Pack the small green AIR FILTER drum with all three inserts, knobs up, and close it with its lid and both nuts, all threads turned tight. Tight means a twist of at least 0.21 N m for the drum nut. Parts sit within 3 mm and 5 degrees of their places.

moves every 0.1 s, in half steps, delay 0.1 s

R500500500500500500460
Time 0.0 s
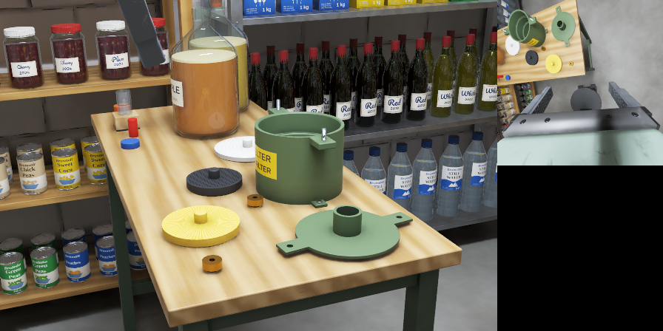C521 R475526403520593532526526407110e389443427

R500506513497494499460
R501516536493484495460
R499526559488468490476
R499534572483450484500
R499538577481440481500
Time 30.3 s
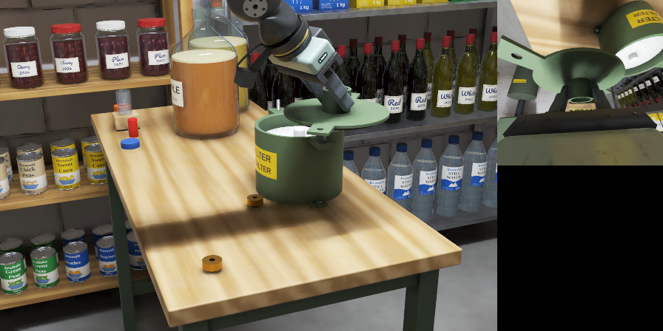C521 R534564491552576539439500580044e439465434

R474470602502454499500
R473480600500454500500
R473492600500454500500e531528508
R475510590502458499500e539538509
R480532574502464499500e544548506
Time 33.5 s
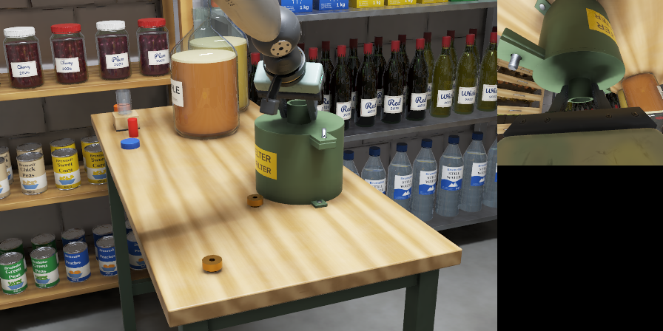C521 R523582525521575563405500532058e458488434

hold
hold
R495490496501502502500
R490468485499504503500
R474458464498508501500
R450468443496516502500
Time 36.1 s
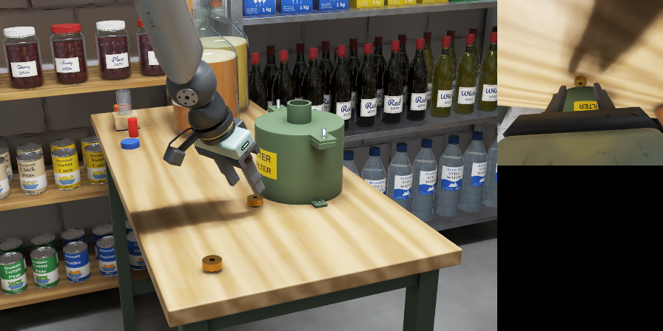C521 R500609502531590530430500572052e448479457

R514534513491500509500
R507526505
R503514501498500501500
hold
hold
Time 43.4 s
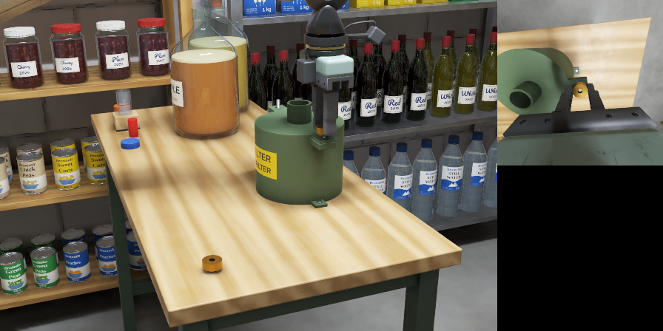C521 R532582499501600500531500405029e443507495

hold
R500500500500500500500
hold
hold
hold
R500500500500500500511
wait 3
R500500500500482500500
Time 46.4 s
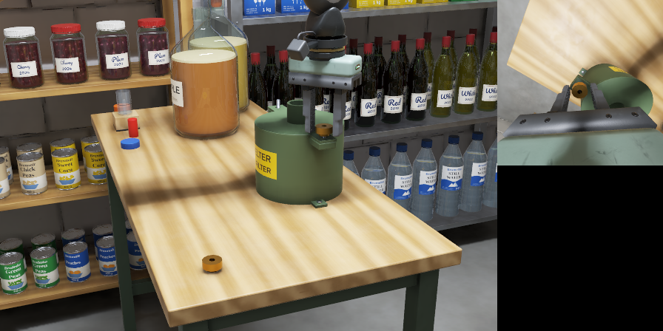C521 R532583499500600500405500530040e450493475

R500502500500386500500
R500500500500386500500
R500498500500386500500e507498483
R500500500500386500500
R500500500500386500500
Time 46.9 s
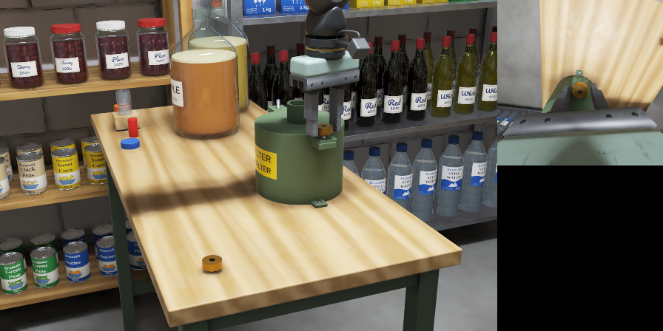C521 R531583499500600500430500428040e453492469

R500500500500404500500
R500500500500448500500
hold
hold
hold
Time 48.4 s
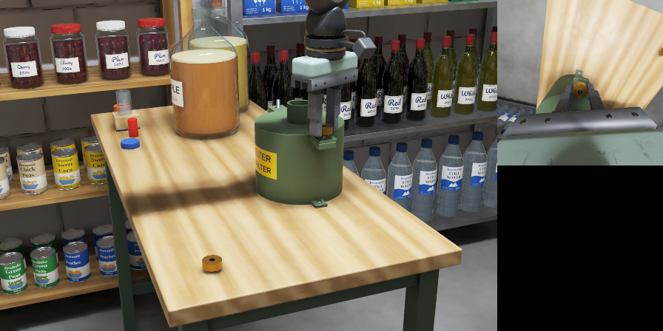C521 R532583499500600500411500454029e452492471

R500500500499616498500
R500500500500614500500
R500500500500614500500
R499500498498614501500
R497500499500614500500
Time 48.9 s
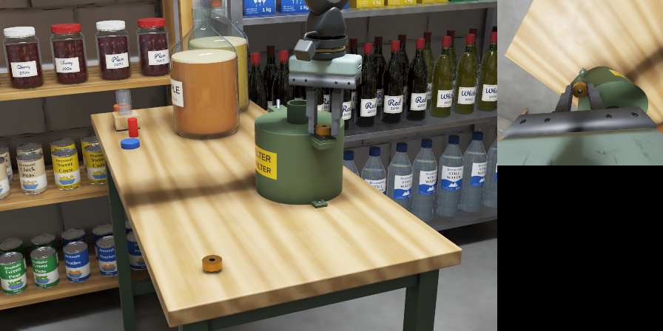C521 R532583499500600500419500559029e449494478

R498500501500616500500e490512528
R498500501498616501500
R498500501498614501500
R498500501500614500500
R498500501500616500500
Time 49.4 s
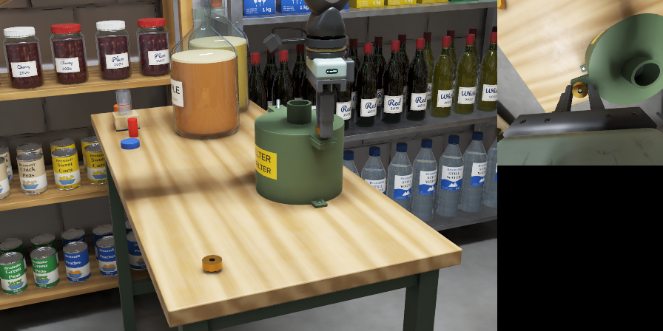C521 R532583499500600500505500600029e447496483

R498500501500616500500
R498500501500614500500e492516524
R498500501500614500500
R498500501500614500500
R498500501500614500500
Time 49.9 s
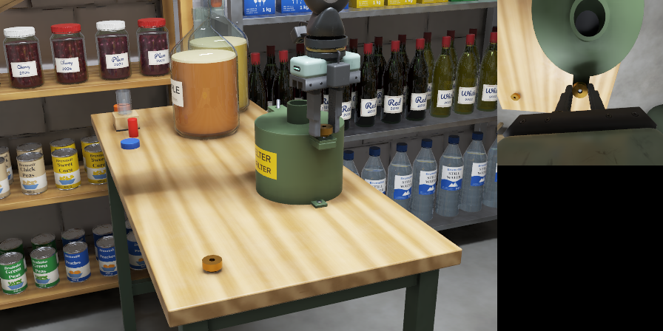C521 R532583499500600500592500540029e445500489

R498500501500616500500
R499500503500616500500e494518519
R499500503500616500500
R499500503500614500500
R500500500500614500500
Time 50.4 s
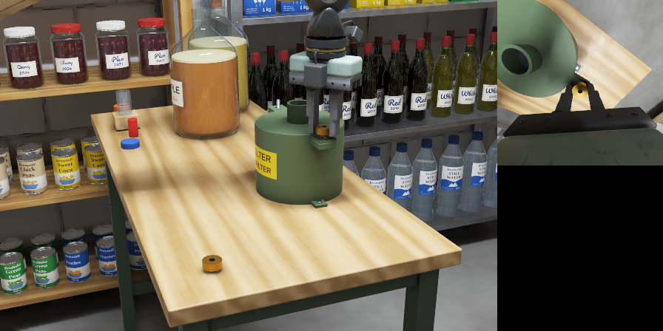C521 R532583499500600500569500428029e443505494

R500500500500596500500e491516514
R501500502500552500500
hold
hold
R500500500499498498511
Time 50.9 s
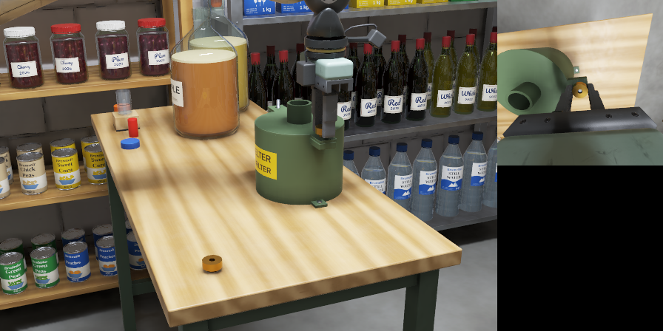C521 R531583499500600500530500405029e443508495

hold
R500500500500500500500
hold
hold
R500500500
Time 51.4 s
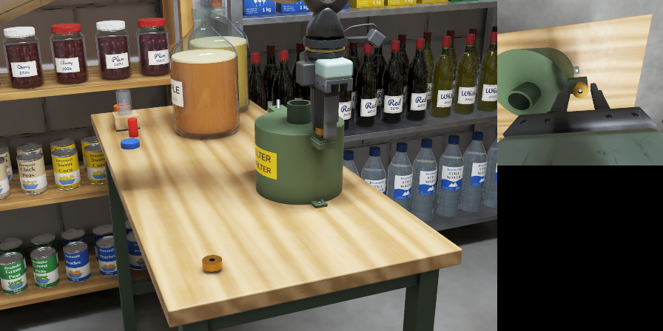C521 R531583499500600500531500405040e443507495

R500500500500496500500
R500500500500460500500
R500500500500414500500
R500500500500390500500
R500500500500386500500e504486487
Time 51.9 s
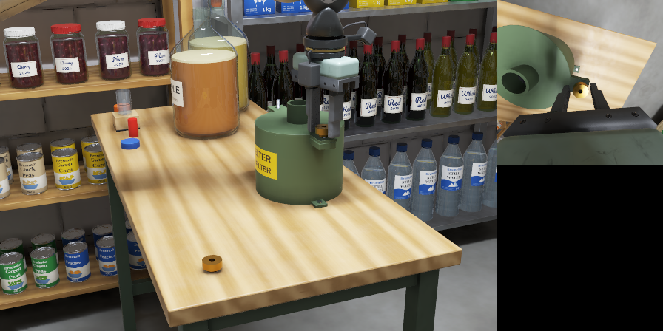C521 R531583499500600500576500435040e443505493

R500500500500386500500
R500500500500384500500
R500500500500386500500
R502500499500386500500e506488486
R500500500500386500500
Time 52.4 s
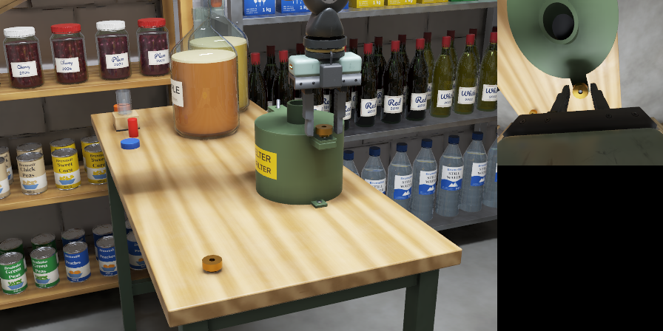C521 R532583499500600500592500539040e445501489

R498498501500384500500
R499498498500384500500
R500500500501386502500
R502500499500386500500e507492483
R500500500500386500500
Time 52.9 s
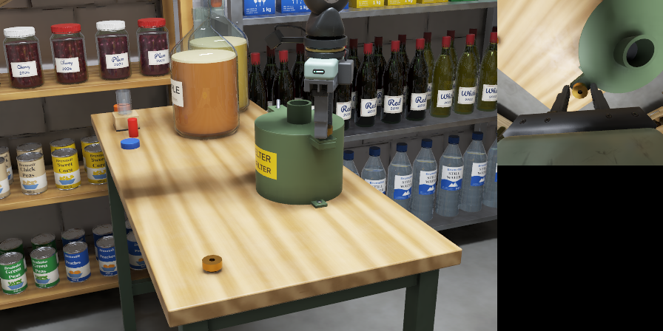C521 R532583499500600500506500600040e447496483

R498500501498386501500
R502500499500384500500
R500500500500384500500
R500500500500386500500
R500500500500386500500e506494481
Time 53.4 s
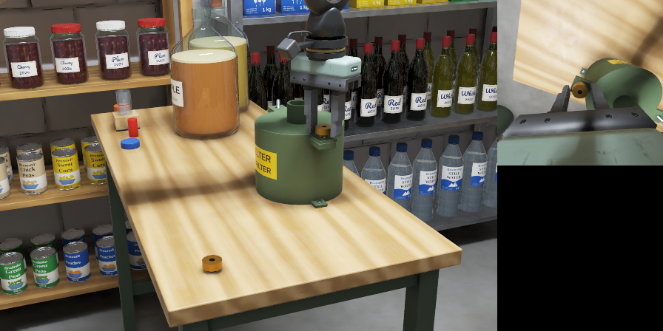C521 R531583499500600500414500550040e449494477

R500500500500386500500
R498500501500386500500
R500500500500386500500
R500500500500386500500
R500500500500384500500
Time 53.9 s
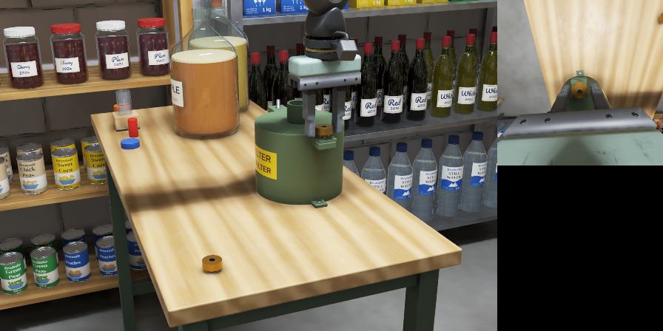C521 R531583499500600500416500446040e452492470

R500500500500384500500e508498480
R500500500500390500500
R500500500500426500500
R502500499500472500500
R500500500
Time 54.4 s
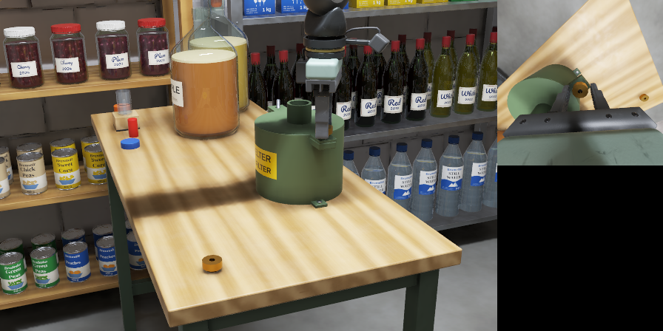C521 R532583499500600500479500402040e454492466

hold
R500500500500500500485
hold
hold
hold
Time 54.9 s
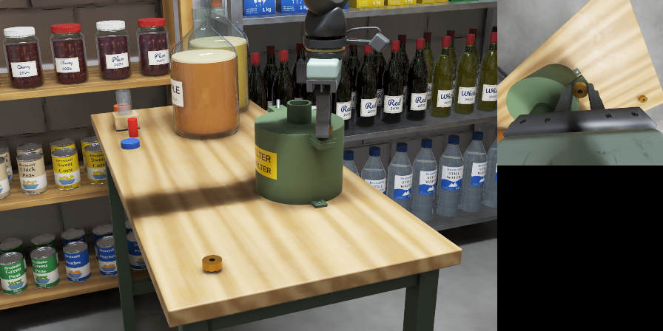C521 R531583499500600500479500402028e454492466

R500500500500504500500
R500500500500540500500
R500500500500586500500
R500500500500610500500
R500500500500614500500
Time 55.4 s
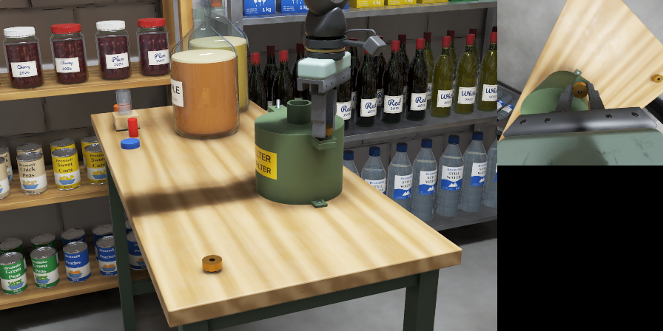C521 R532583499500600500431500428028e453492469

R500500500500614500500e488502529
R500500500500614500500
R500500500500616500500
R500500500500616500500
R500500500500614500500
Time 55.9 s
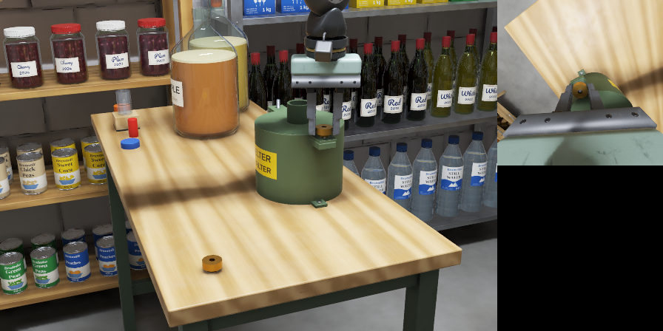C521 R532583499500600500404500529029e450494476

R498500501500614500500e488508529
R498500501500614500500
R498500501500614500500
R498500501500616500500
R498500501500616500500
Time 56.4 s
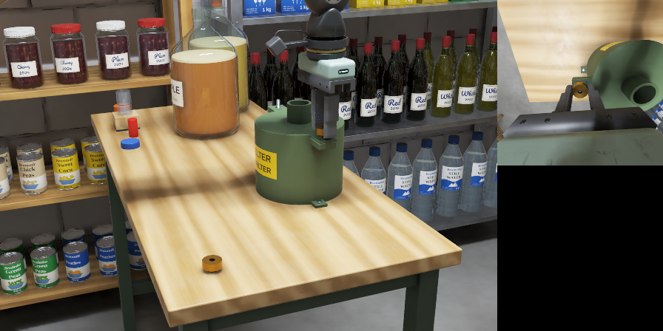C521 R532583499500600500483500599029e447496482

R498500501500614500500
R498500501500614500500e492516524
R498500501500616500500
R498500501500616500500
R498500501500614500500
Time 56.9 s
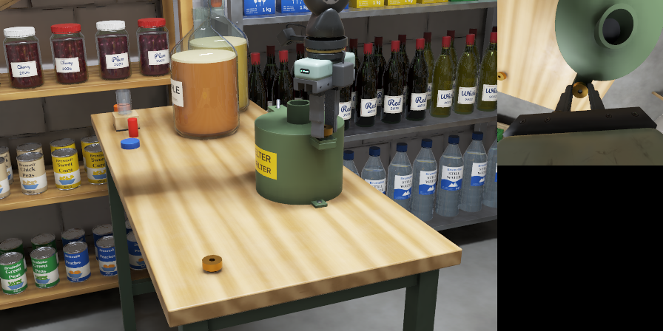C521 R532583499500600500574500567029e445499487

R498500501500614500500
R498500501501614502500e495520521
R498500501500614500500
R498500501500616500500
R498500501500616500500
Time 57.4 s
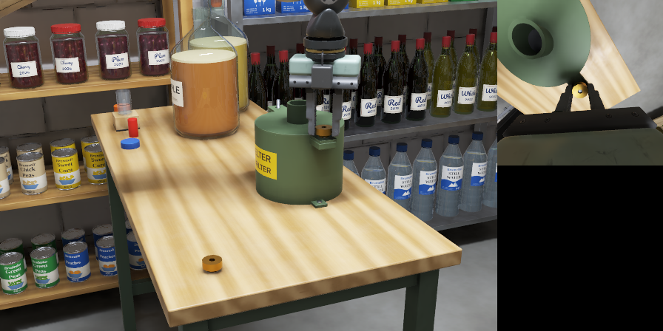C521 R532583499500600500589500454029e443504493

R498500501500614500500
R500500500500610500500
R500500500500576500500
R500500500500530500500e499510507
hold
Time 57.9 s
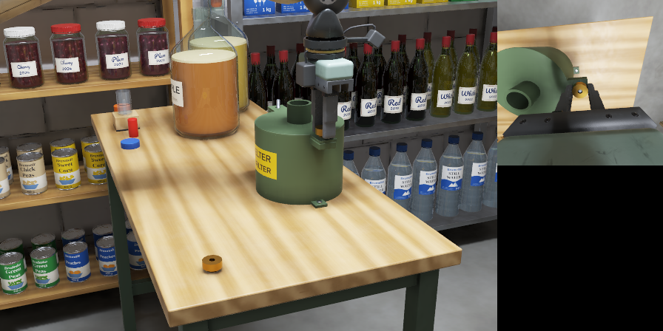C521 R532583499500600500531500405029e443507496

hold
R500500500500500500511
hold
hold
R500500500
R500500500500496500500
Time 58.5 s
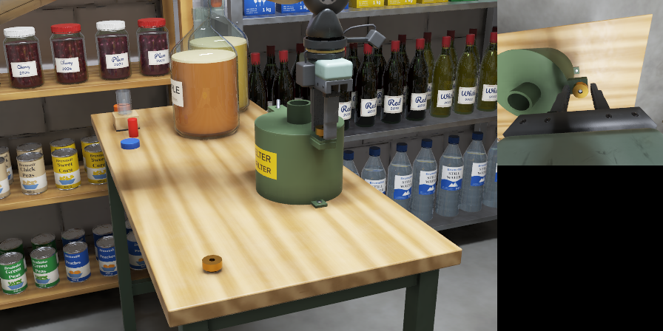C521 R531583499500600500531500405040e443508496

R500500500500460500500
R500500500500414500500
R500500500500390500500
R500500500500386500500
R500500500500386500500e504486487
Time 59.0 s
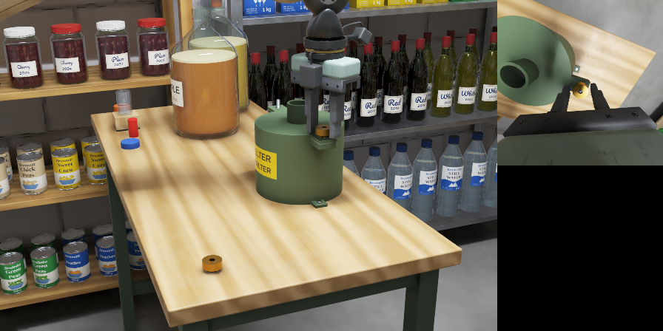C521 R531584500500600500583500444040e444504493

R500500500500386500500
R500500500500384500500
R501498497500384500500e505486484
R499500498500386500500
R499500503500386500500
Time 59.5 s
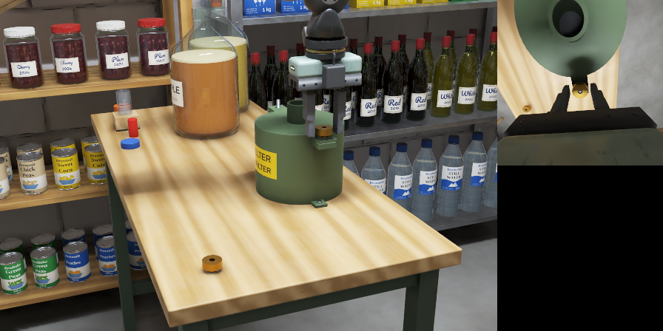C521 R531584499500600500587500549040e445500488

R502498499500386500500
R500500500500384500500
R500500500500386500500e505490484
R500500500500386500500
R500500500500384500500
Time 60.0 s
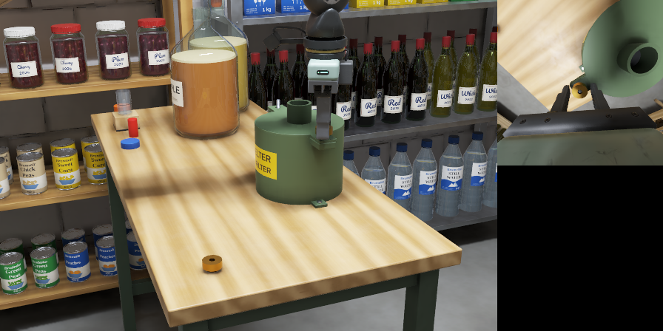C521 R531584499500600500496500600040e447496483

R500500500500384500500
R500500500500386500500
R500500500500386500500
R500500500500386500500e505494484
R500500500500386500500
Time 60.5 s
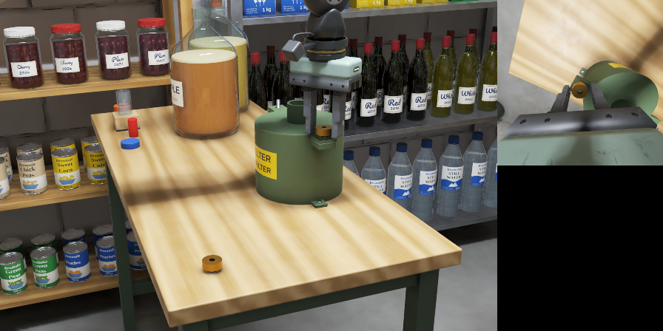C521 R532583499500600500409500541040e450494476

R500500500500386500500
R501498497500386500500
R500500500500384500500
R499502503500386500500
R500500500500386500500
